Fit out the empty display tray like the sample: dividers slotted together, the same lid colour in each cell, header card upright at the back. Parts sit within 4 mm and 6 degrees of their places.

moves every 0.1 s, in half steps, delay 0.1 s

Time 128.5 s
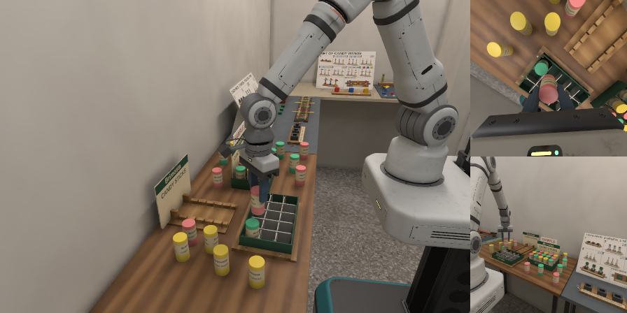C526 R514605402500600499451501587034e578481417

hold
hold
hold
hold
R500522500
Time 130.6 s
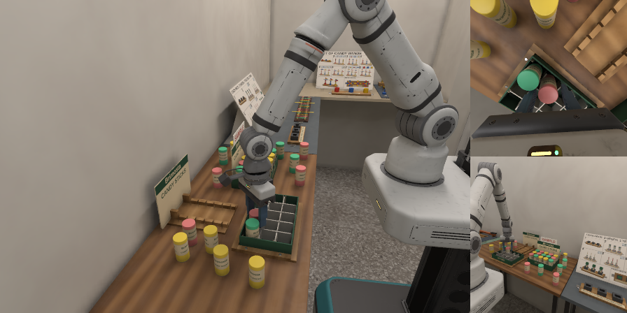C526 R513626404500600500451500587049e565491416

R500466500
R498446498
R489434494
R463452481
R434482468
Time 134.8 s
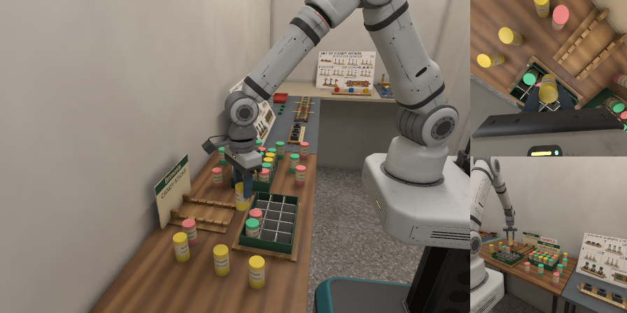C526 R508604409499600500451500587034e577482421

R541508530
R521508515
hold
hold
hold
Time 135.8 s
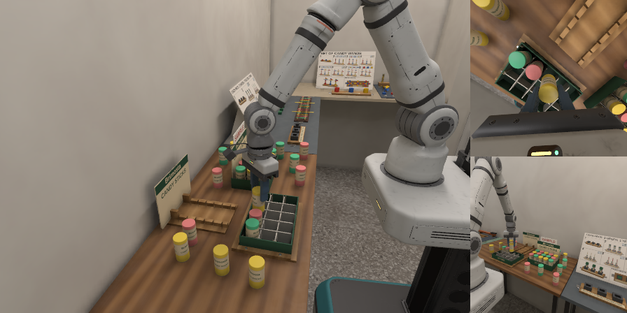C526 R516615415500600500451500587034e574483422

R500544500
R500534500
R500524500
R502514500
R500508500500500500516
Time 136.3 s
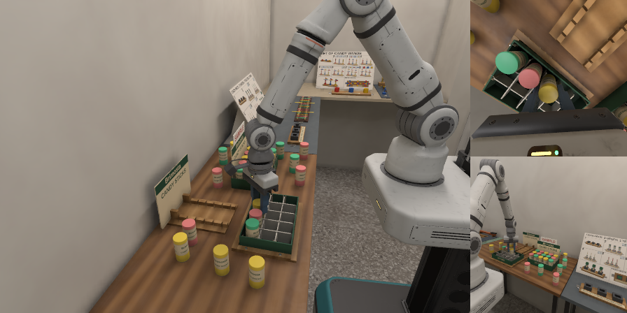C526 R516625415500600500451500587034e567489421

R500504500
hold
hold
R500496500
R500480500
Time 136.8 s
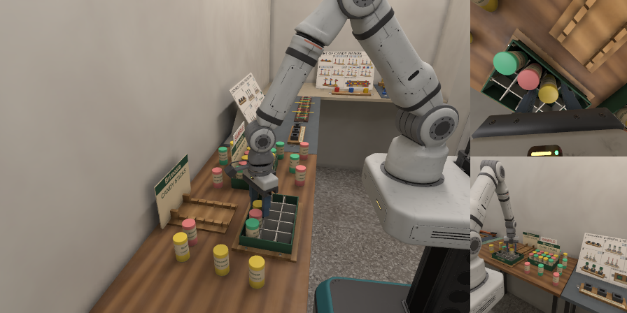C526 R516626415500600500451500587050e566490421

R498462500
R485446496
R468442489
R440462477
R416486466
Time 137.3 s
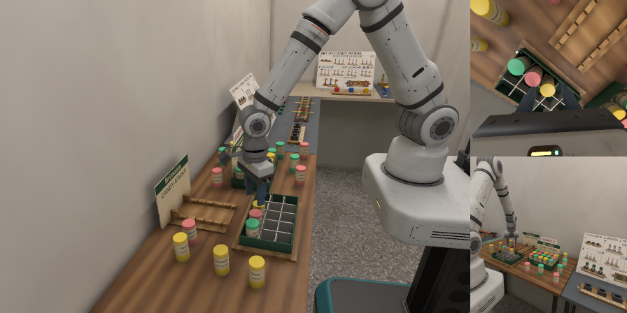C526 R511614413500600500451500587050e571486422

R405502464
R403504464
R406502466
R407504464
R412504465
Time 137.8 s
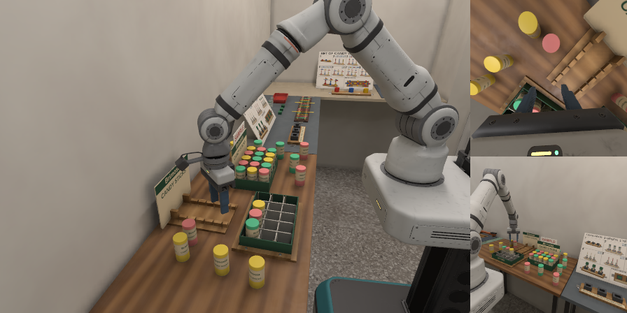C526 R483614403500600500451500587050e556500416

R419504470
R436502477
R455502483
R476500491
hold
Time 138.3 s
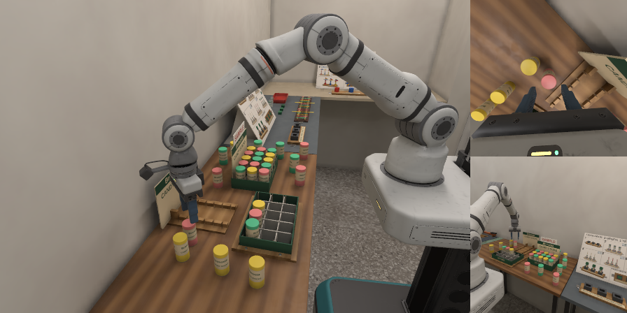C526 R468615397500600500451500587050e547512413

hold
hold
R500530500
R502556500
R500554500
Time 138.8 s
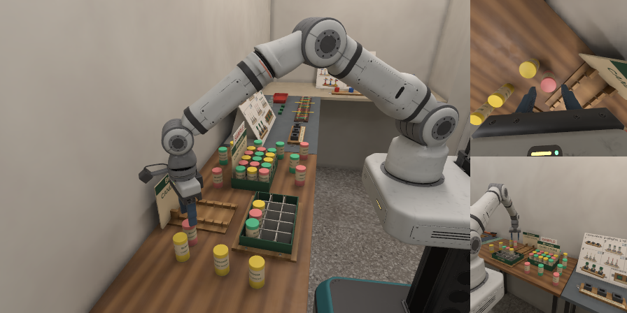C526 R468619397500600500451500587050e547513413

R500534500
R502520500
R502514500
hold
R500502500
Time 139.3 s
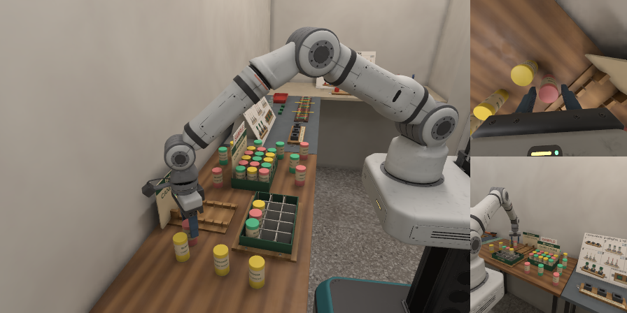C526 R468627397500600500451500587050e544517412

R500500500500500500480
hold
hold
hold
hold
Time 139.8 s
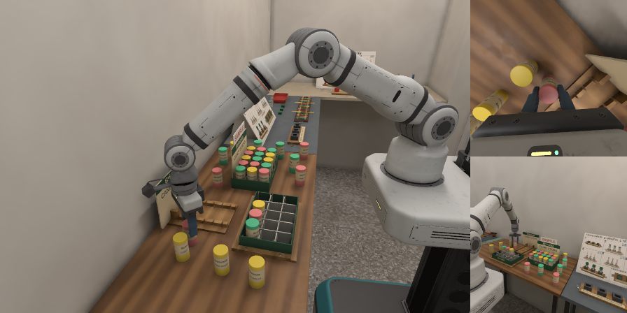C526 R468627397500600500451500587035e544518412

hold
R500496500500500500494
R502480502
R507462503
R520444509
R533430517
R544424526
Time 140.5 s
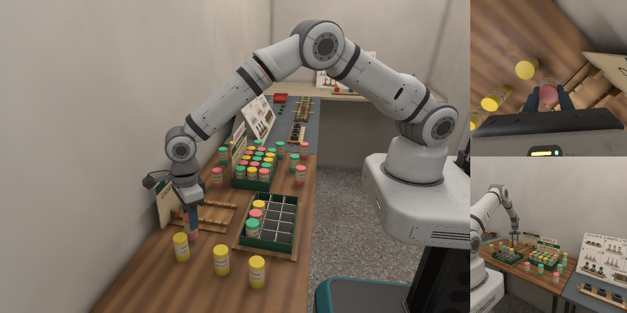C526 R470618398500600500451500587034e549509414

R555428532
R569450538
R580474544
R584490548
R586496547
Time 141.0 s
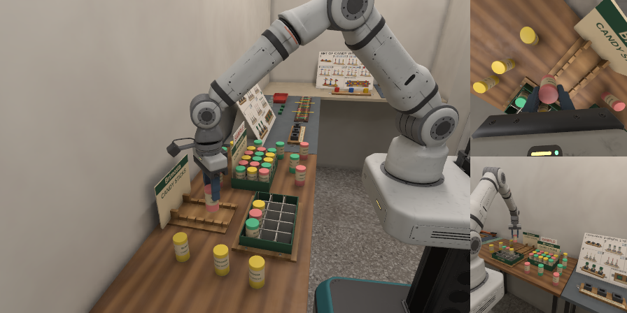C526 R486605407500600500451500587034e562494419

R588498547
R588498547
R582498546
R575500541
R557506532
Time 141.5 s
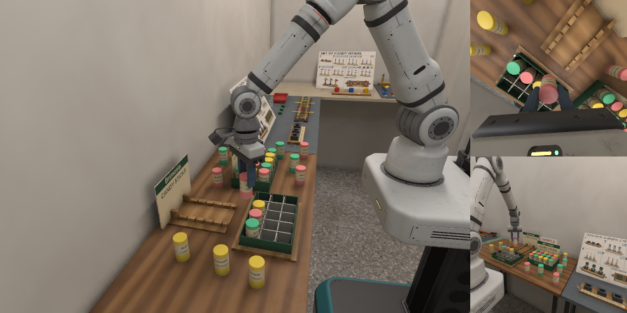C526 R511604421500600500451500587034e579480426

R540508522
R520506511
R507502503
hold
R500500500
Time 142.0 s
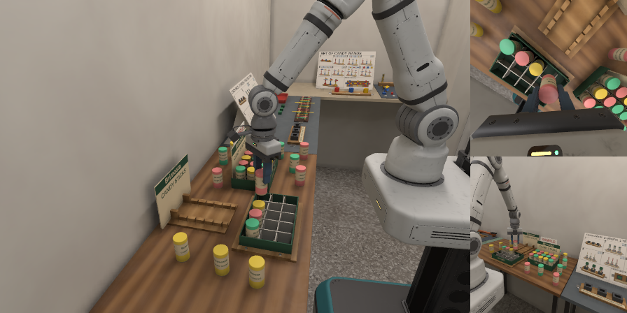C526 R519606425500600500451500587034e581479427

R500504500
R500522500
R500544500
R500556500
R500556500
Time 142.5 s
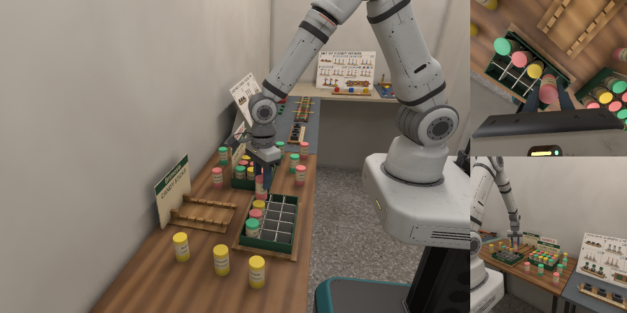C526 R519612425500600500451500587034e578481427

R502550500
R502544500
R502534500
R500524500
R500514500
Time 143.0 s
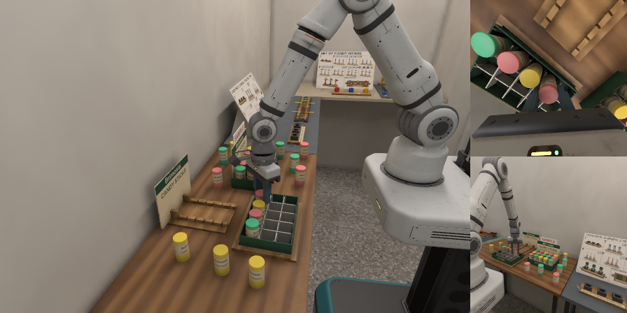C526 R519625425500600500451500587034e568488427

R500508500500500500515
hold
hold
R500500500
R500498500
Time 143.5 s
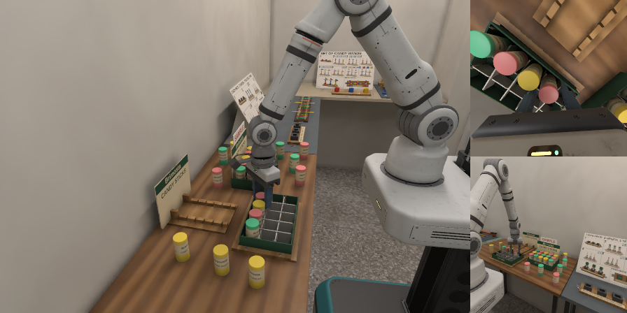C526 R519626425500600500451500587049e567488427

R500482500
R500462500
R497440494
R491432483
R477454453
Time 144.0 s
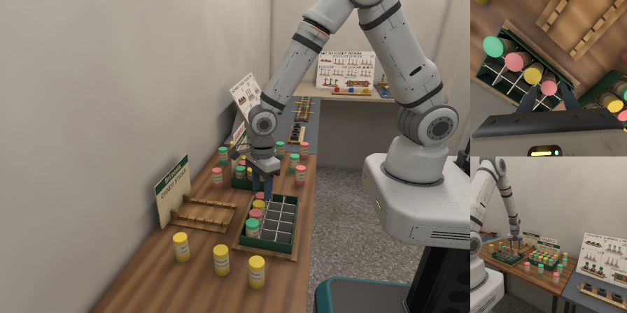C526 R518617424500600500451500587049e572485427

R460484425
R452502410
R452506410
R454504412
R454504410
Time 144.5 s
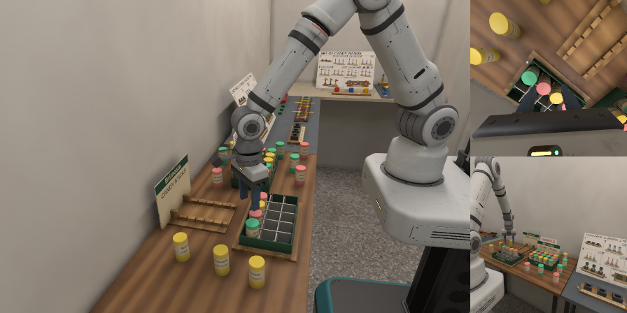C526 R507613403500600501451500587049e570487418

R454506410
R454506412
R457504418
R460504423
R469502440
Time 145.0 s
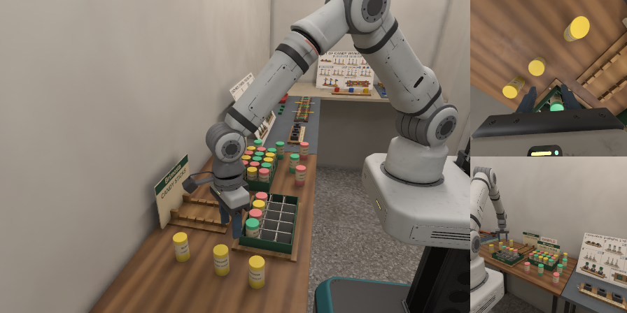C526 R495614380500600501451500587049e562496405

R477502457
R489500479
R497500492
hold
hold
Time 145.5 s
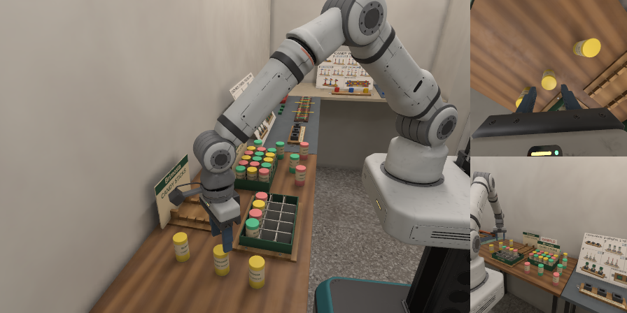C526 R491615372500600500451500587049e559501400

R498528502
R496556503
R498556502
R500536500
R502520500
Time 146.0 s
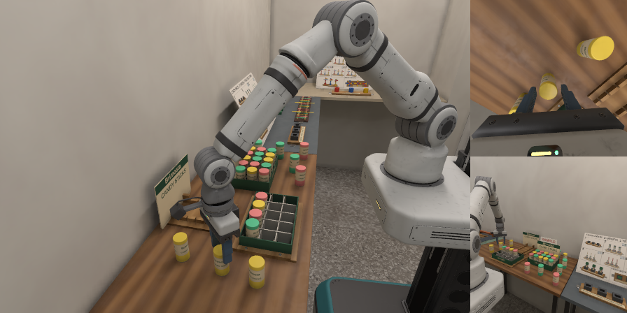C526 R490625372500600500451500587049e556506399

R500512500
R498506500
hold
hold
R502500500500500500480
hold
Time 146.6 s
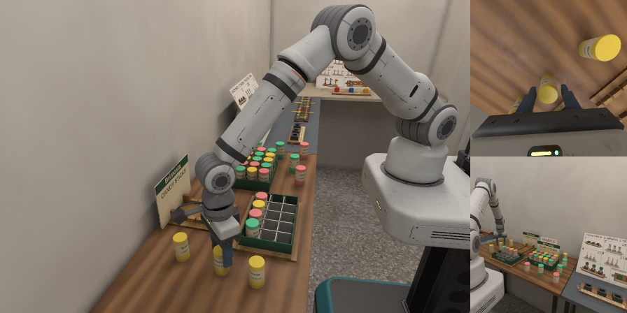C526 R490627372500600500451500587049e555508399

hold
R500498500
hold
hold
R500496500
R501478504500500502494
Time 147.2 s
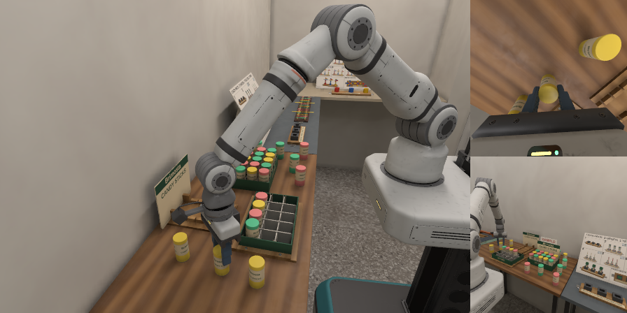C526 R490627372500600500451500587034e555508399

R505456509
R514436528
R523424547
R530422564500500498500
R538428573
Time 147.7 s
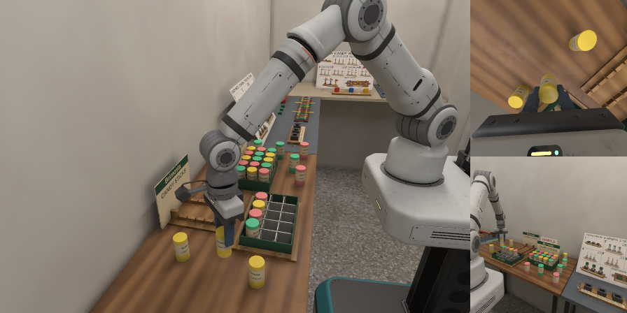C526 R493614378499600500451500587034e561498404

R542456587
R547484598
R550498602
R550500602
R550498602
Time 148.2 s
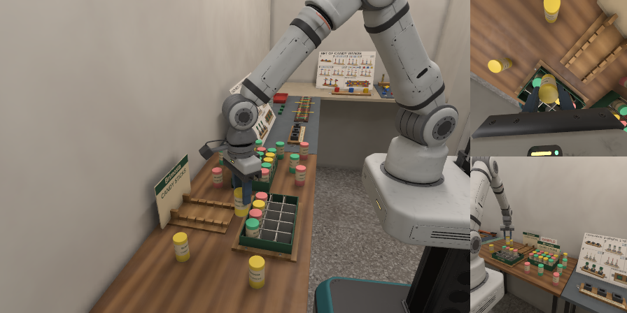C526 R505604402500600499451500587034e573485417

R550498600
R549500598
R544502590
R535506571
R526508551
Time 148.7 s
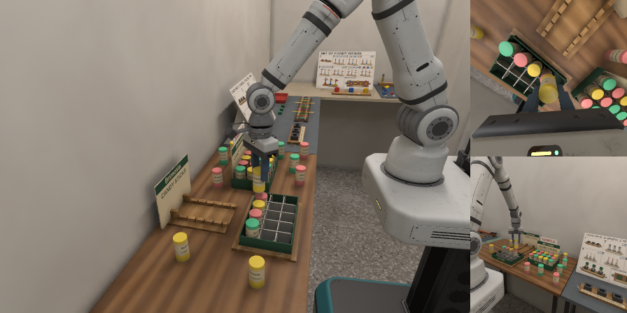C526 R519605430500600499451500587034e583478431

R512506526
R503502508
hold
hold
R500522500
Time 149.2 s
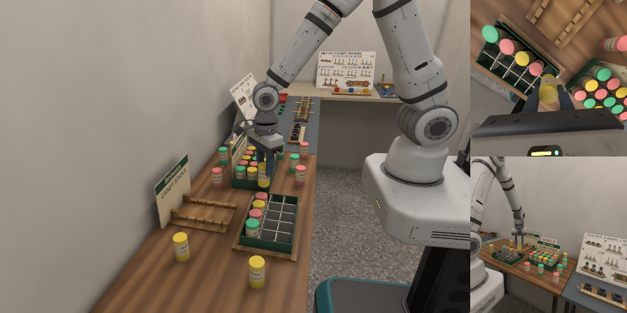C526 R522606435500600500451500587034e583478432

R502546500500498500500
R502558500
R502556500
R500550500
R500544500
